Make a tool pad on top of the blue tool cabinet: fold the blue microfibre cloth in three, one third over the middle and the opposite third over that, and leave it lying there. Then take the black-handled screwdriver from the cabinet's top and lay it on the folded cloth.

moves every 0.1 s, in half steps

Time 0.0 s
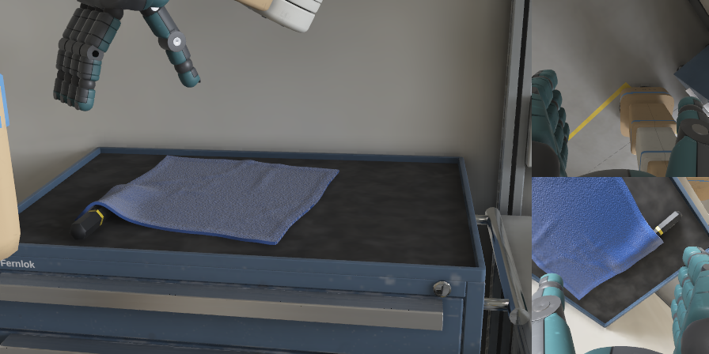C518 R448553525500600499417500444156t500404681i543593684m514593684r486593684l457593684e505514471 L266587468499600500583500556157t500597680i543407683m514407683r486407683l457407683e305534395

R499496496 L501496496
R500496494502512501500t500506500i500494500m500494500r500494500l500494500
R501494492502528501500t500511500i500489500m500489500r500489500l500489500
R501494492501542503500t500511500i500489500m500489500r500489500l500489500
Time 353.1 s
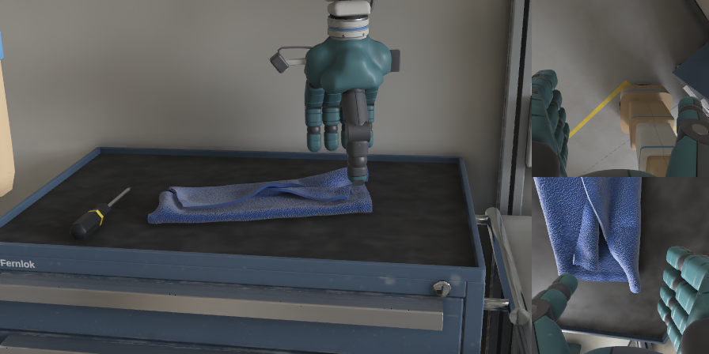C518 R527584530500600505493495600120t500426680i543571683m514571683r486571683l457571683e530490447 L266576468499600500583500556157t500597680i543407683m514407683r486407683l457407683e305523394

R491494490
R491494489
R491494489
R491494489
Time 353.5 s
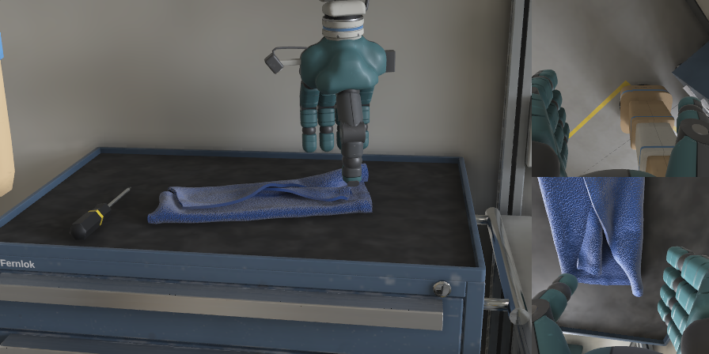C518 R525584529500600505493495600120t500426680i543571683m514571683r486571683l457571683e531489447 L266576468499600500583500556157t500597680i543407683m514407683r486407683l457407683e305523394

R491496490
R491496490
R491494489
R491494489
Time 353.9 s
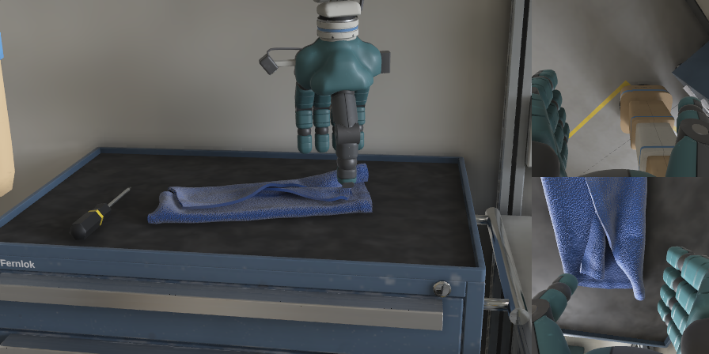C518 R523584528500600505493495600120t500426680i543571683m514571683r486571683l457571683e532487446 L266576468499600500583500556157t500597680i543407683m514407683r486407683l457407683e305523394

R491494489
R491494489
R491494489
R493496489
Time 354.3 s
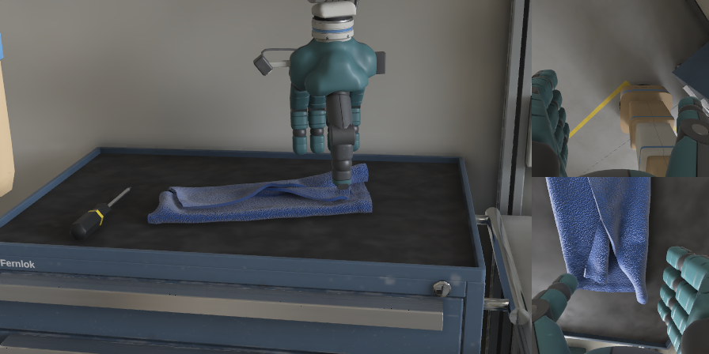C518 R521584526500600505493495600120t500426680i543571683m514571683r486571683l457571683e532486445 L266576468499600500583500556157t500597680i543407683m514407683r486407683l457407683e305523394

R495496490
R495494490
R495494490
R495494490
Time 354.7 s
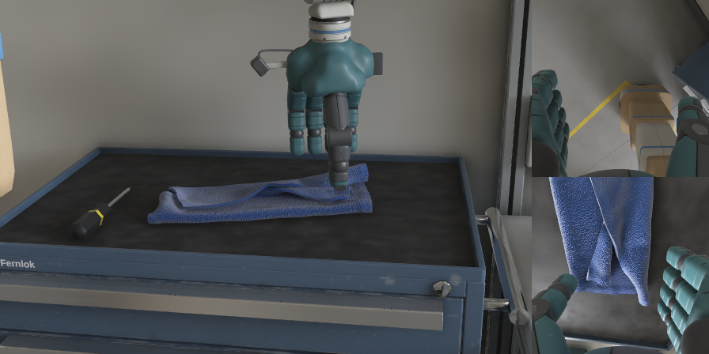C518 R520584525500600505493495600120t500426680i543571683m514571683r486571683l457571683e533485445 L266576468499600500583500556157t500597680i543407683m514407683r486407683l457407683e305523394

R498494489
R499494489
hold
hold
hold
